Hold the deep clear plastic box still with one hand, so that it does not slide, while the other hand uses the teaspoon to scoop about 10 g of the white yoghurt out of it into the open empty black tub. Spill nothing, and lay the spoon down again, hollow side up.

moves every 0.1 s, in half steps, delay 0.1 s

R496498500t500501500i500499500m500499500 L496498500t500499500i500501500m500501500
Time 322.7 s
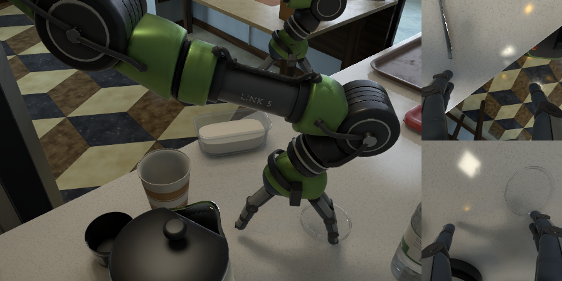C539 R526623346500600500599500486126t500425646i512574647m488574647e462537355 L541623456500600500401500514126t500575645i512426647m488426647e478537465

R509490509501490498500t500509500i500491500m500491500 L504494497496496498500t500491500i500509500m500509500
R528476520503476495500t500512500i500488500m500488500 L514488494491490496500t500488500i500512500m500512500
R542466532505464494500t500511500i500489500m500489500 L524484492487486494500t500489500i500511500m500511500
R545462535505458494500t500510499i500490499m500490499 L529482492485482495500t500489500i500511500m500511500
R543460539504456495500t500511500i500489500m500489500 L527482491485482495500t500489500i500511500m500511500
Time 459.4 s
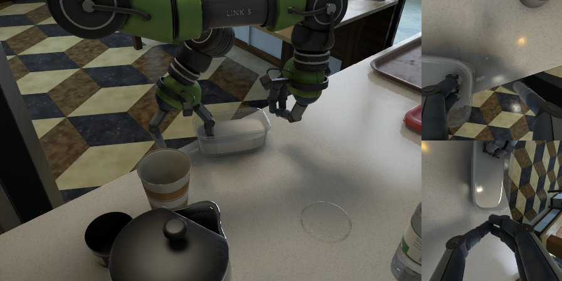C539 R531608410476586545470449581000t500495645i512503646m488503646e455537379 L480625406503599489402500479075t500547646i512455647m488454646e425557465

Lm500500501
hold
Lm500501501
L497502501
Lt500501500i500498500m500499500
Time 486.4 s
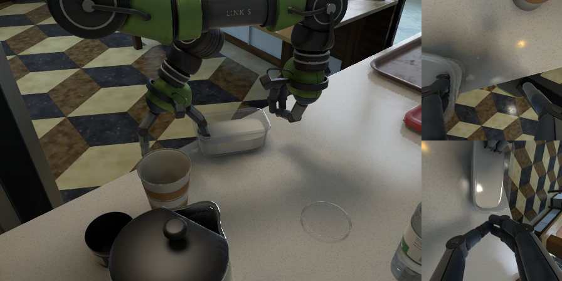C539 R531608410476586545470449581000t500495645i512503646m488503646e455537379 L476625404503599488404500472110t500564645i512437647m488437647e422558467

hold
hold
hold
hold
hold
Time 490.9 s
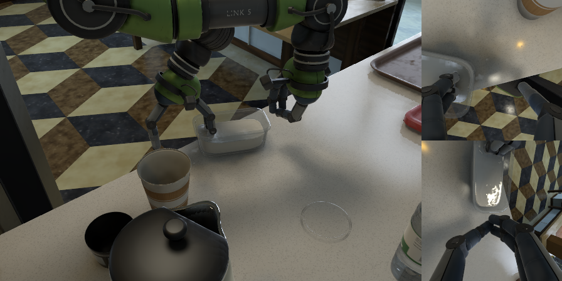C539 R531608410476586545470449581000t500495645i512503646m488503646e455537379 L480621404502599488405498470094t500556646i512444647m488445647e425558465

L504500502m500504500
L505498503500498500500t500496500i500504500m500504500
L505498503t500496500i500505500m500505500
L505498503t500495500i500505500m500505500
L506500501499498502500t500496500i500505500m500505500
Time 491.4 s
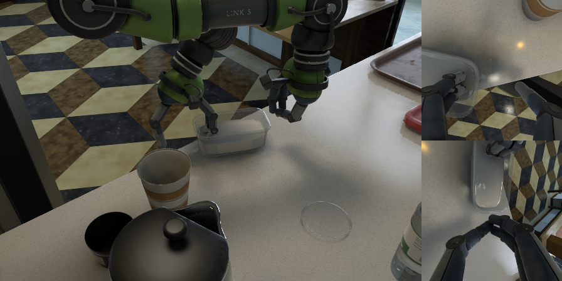C539 R531608410476586545470449581000t500495645i512503646m488503646e455537379 L481621405502599488405498469082t500550646i512450647m488451647e425557465

L506500501t500495500i500505500m500505500
L505500503t500495500i500505500m500505500
L504498502t500495500i500505500m500505500
L504498502502498501500t500495500i500505500m500505500
L505498503t500495500i500505500m500505500
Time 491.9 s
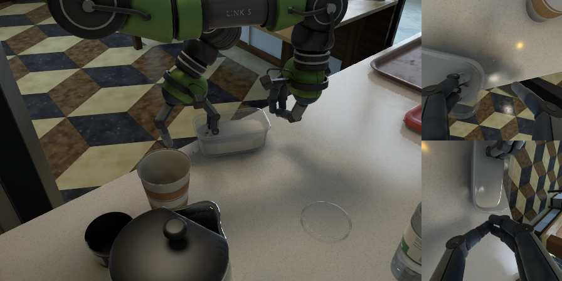C539 R531608410476586545470449581000t500495645i512503646m488503646e455537379 L483622405501599487405497468068t500543646i512457647m488458647e427557464

L505498503t500495500i500505500m500505500
L505498503t500495500i500505500m500505500
L504500502500498500500t500495500i500505500m500505500
L505500503t500495500i500505500m500505500
L505500503499498502500t500495500i500505500m500505500
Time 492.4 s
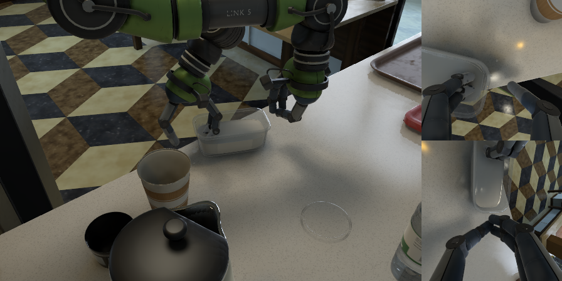C539 R531608410476586545470449581000t500495645i512503646m488503646e455537379 L485621406501599488406497467054t500536646i512464647m488465647e428557464

L505498503t500495500i500505500m500505500
L505498503t500495500i500505500m500505500
L505498503500498500500t500494500i500505500m500505500
L505498503i500505500m500505500
L504500502500498500500t500495500i500505500m500506500
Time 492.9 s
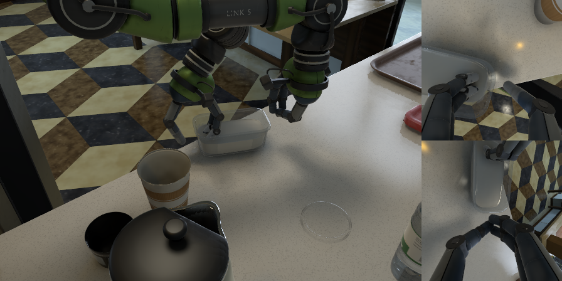C539 R531608410476586545470449581000t500495645i512503646m488503646e455537379 L486621406500599488406496466040t500528646i512471647m488472647e429557464

L504500502i500505500
L505500503t500495500i500505500m500506500
L505498503500498500500i500505500
L505498503t500497499i500502499m500502499
L505498503501498503500t500494498i500504499m500504499
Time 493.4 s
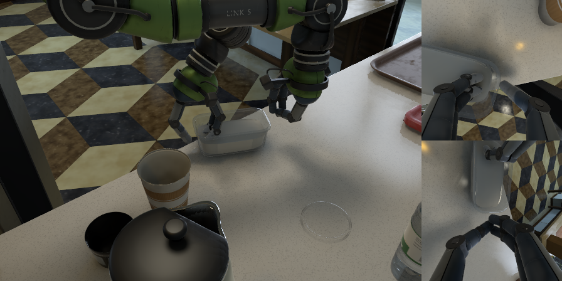C539 R531608410476586545470449581000t500495645i512503646m488503646e455537379 L488622407500599488406495465026t500522646i512478647m488480647e430556463

L505500503t500495500i500505500m500505500
L505500503i500504501
L503500504500498500500t500498501i500504501
L499498502i500501500m500501500
L494500499t500495499i500504499m500504499
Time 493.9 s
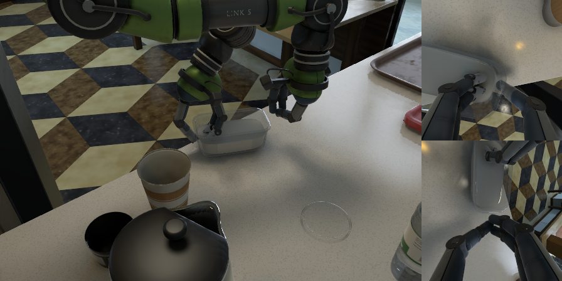C539 R531608410476586545470449581000t500495645i512503646m488503646e455537379 L489622408499599488407494464015t500516646i512483647m488485647e432556463

L492500498499500506500t500499500i500502500m500501500
L494502499499500511500i500502500
L497502501499500511500
L498502499
hold
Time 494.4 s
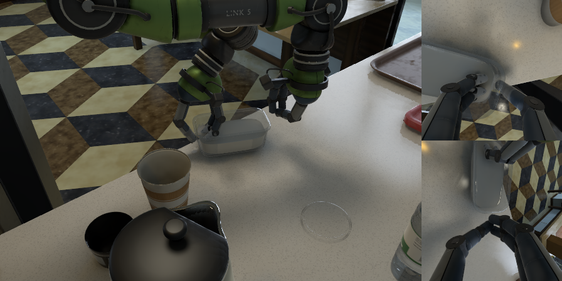C539 R531608410476586545470449581000t500495645i512503646m488503646e455537379 L489622408494599488408490463011t500515646i512486647m488486646e433556462

L496500500
hold
hold
hold
hold
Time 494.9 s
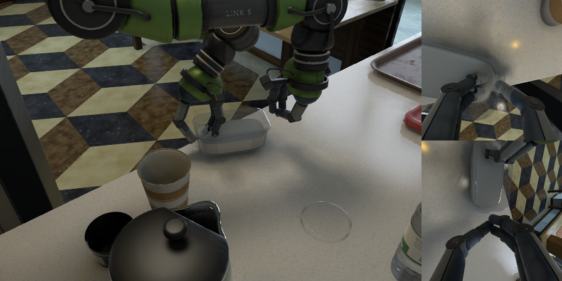C539 R531608410476586545470449581000t500495645i512503646m488503646e455537379 L488622408493599487408489463012t500515646i512486647m488486647e433556462

hold
hold
hold
L497500501
L497502501
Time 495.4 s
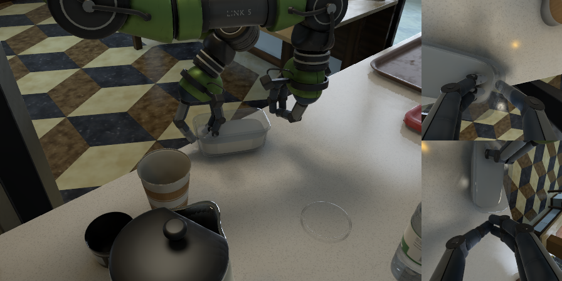C539 R531608410476586545470449581000t500495645i512503646m488503646e455537379 L488622408493599487408489463012t500515646i512486647m488486647e433556462

L497504501
hold
L498502499
L498502499
hold
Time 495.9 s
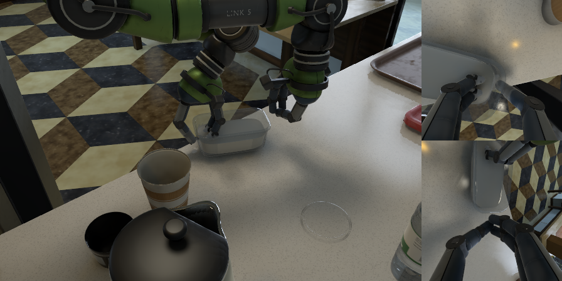C539 R531608410476586545470449581000t500495645i512503646m488503646e455537379 L488623408493599488408489463012t500515646i512486647m488486647e433556462

L498502499
L498502499
L497504501
hold
L497504501
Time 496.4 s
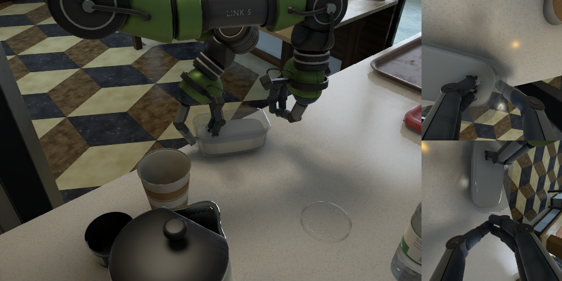C539 R531608410476586545470449581000t500495645i512503646m488503646e455537379 L488624408493599487408489463012t500515646i512486647m488486647e434556462

hold
hold
hold
L498500499
L498502499m500499500
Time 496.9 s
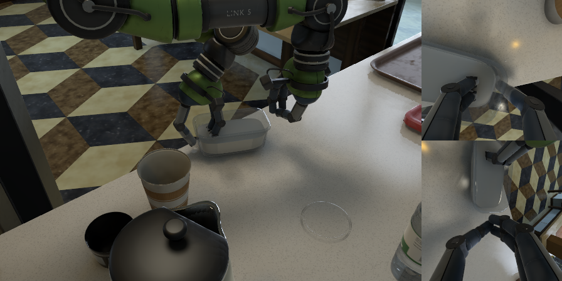C539 R531608410476586545470449581000t500495645i512503646m488503646e455537379 L488624408493599488408489463012t500515646i512486647m488486647e434556462

hold
hold
L497500501
hold
hold
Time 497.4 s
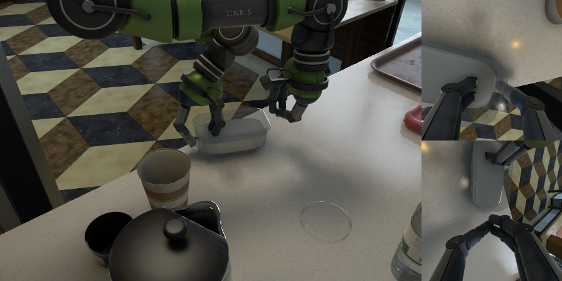C539 R531608410476586545470449581000t500495645i512503646m488503646e455537379 L488625407493599488408489463011t500515646i512486647m488486646e434556462

Lm500499501
hold
L497502501
Li500499500
hold
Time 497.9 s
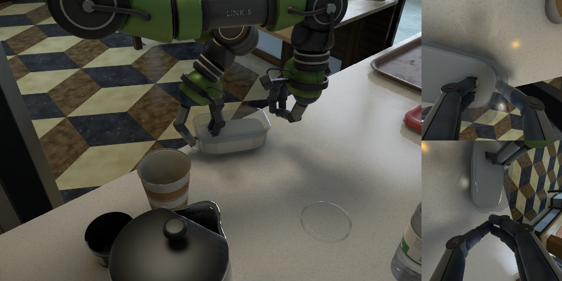C539 R531608410476586545470449581000t500495645i512503646m488503646e455537379 L488625408493599488408489463012t500515646i512486647m488486647e434556462

hold
hold
hold
hold
hold
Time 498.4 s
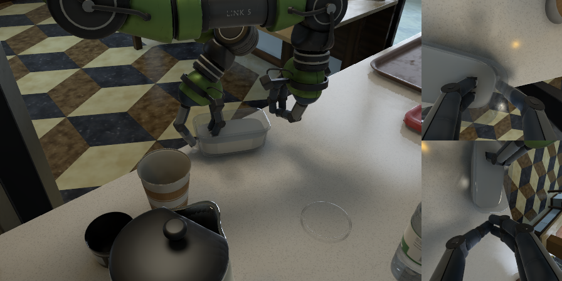C539 R531608410476586545470449581000t500495645i512503646m488503646e455537379 L488625408493599488408489463011t500515646i512487646m488486647e434556462

Li500498501
hold
hold
hold
hold
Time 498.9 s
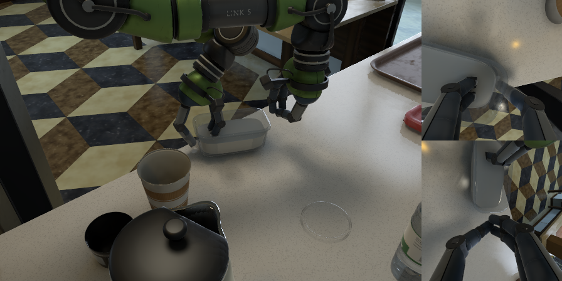C539 R531608410476586545470449581000t500495645i512503646m488503646e455537379 L488625408493599488408489463012t500515646i512486647m488486647e434556462

hold
hold
hold
hold
hold
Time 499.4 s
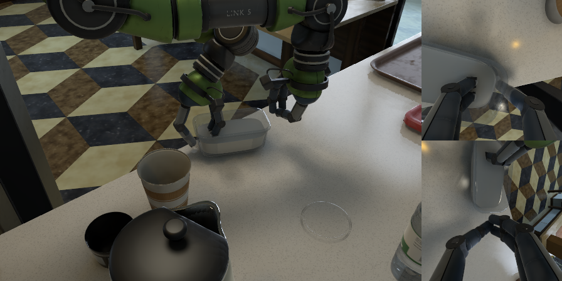C539 R531608410476586545470449581000t500495645i512503646m488503646e455537379 L488625408493599488408489463012t500515646i512486647m488486647e434556462

Lm500498500
hold
hold
L498500499
hold
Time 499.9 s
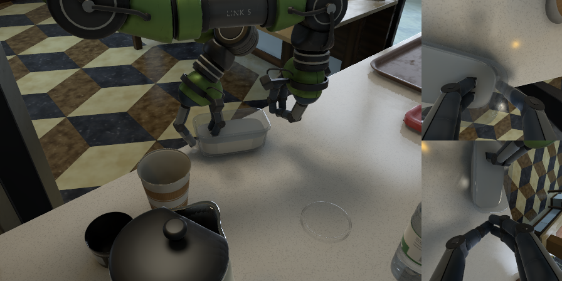C539 R531608410476586545470449581000t500495645i512503646m488503646e455537379 L488625408493599488408489463012t500515646i512486647m488486646e434556462

L498500499m500499501
hold
L498502499
hold
hold
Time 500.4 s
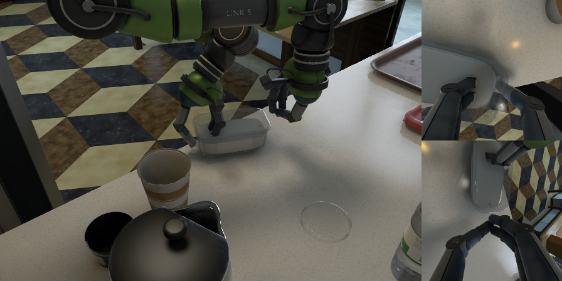C539 R531608410476586545470449581000t500495645i512503646m488503646e455537379 L488625408493599488408489463012t500515646i512485647m488486646e434556462

L497500501m500499501
hold
L497502501
Li500500499
Li500501500
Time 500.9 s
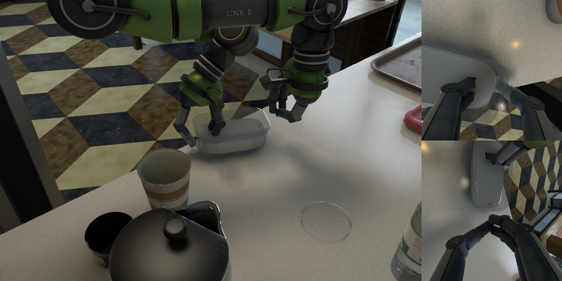C539 R531608410476586545470449581000t500495645i512503646m488503646e455537379 L488625408493599488408489463012t500515646i512485647m488486647e434556462

Li500501500
hold
hold
hold
hold
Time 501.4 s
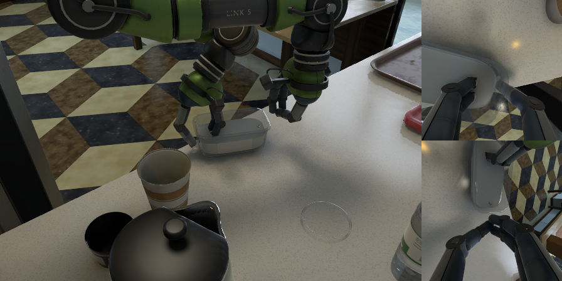C539 R531608410476586545470449581000t500495645i512503646m488503646e455537379 L488625408493599488408489463011t500515646i512486647m488486647e434556462

hold
hold
hold
hold
hold
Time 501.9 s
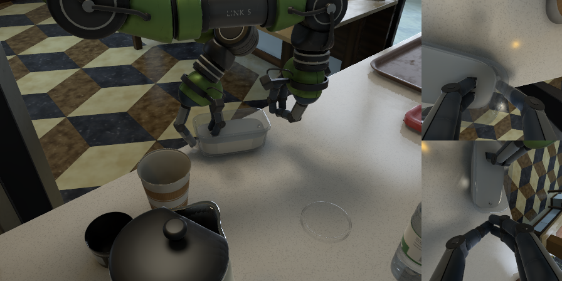C539 R531608410476586545470449581000t500495645i512503646m488503646e455537379 L488625408493599488408489463011t500515646i512486647m488486647e434556462

hold
hold
hold
Lm500498501
hold
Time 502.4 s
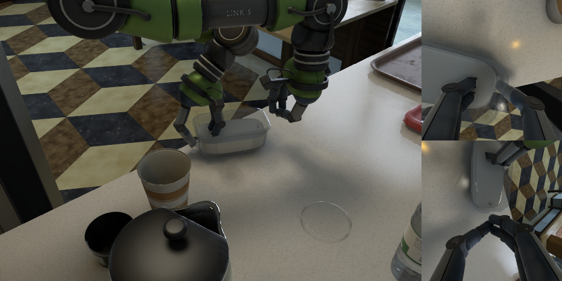C539 R531608410476586545470449581000t500495645i512503646m488503646e455537379 L488625408493599488408489463011t500515646i512486647m488486647e434556462

hold
hold
hold
hold
hold
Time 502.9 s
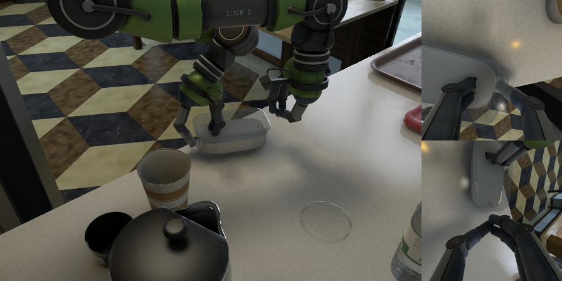C539 R531608410476586545470449581000t500495645i512503646m488503646e455537379 L488625408493599488408489463011t500515646i512486647m488486647e434556462

hold
hold
hold
hold
hold
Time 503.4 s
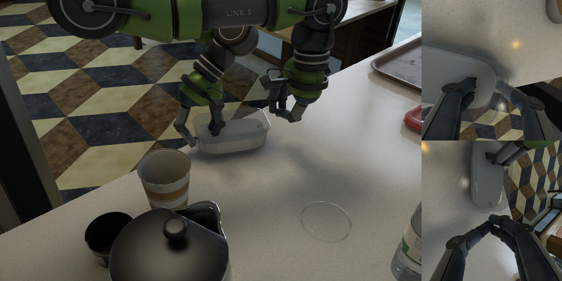C539 R531608410476586545470449581000t500495645i512503646m488503646e455537379 L488625408493599488408489463011t500515646i512486647m488486647e434556462

hold
hold
hold
hold
Lm500497501
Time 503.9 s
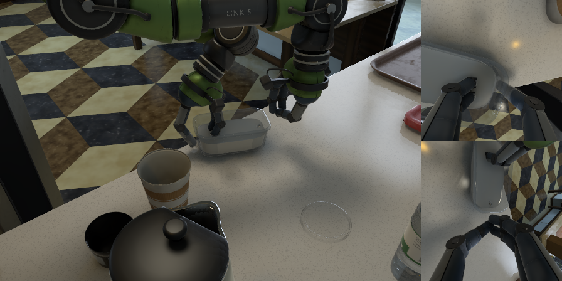C539 R531608410476586545470449581000t500495645i512503646m488503646e455537379 L488625408493599488408489463011t500515646i512486647m488486647e434556462

hold
hold
hold
hold
hold
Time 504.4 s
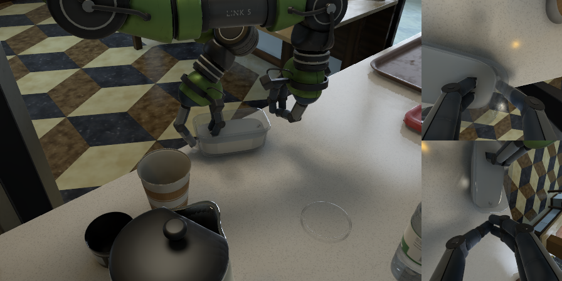C539 R531608410476586545470449581000t500495645i512503646m488503646e455537379 L488625408493599488408489463012t500515646i512486647m488486646e434556462

hold
hold
hold
hold
hold
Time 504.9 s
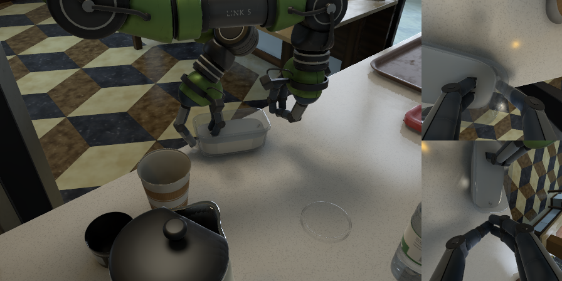C539 R531608410476586545470449581000t500495645i512503646m488503646e455537379 L488625408493599488408489463012t500515646i512486647m488486646e434556462

hold
hold
hold
hold
hold
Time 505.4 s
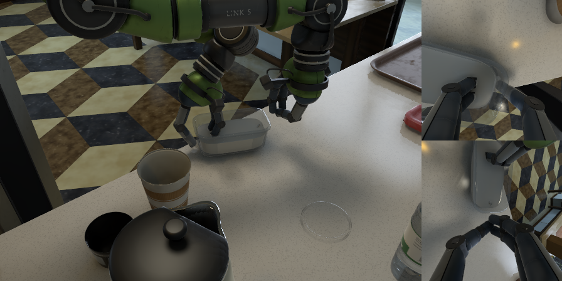C539 R531608410476586545470449581000t500495645i512503646m488503646e455537379 L488625408493599488408489463012t500515646i512486647m488486646e434556462

hold
hold
hold
hold
hold
